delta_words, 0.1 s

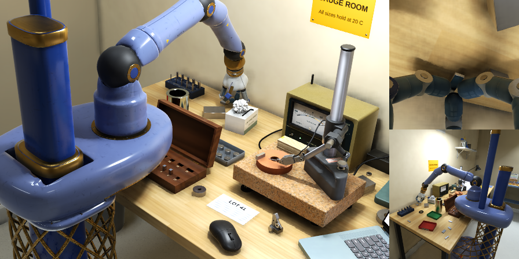R 183 925 1893, 11 94 33, -67 -17 72, 6, tips 0 -13 133, 9 8 133, -8 4 130. Base. Camera 942, 2 48 87, 100 -3 0

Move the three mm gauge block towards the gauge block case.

R up 11 near 1 tipaway 0 close 6t500504497i499495498m500500500 B500500500
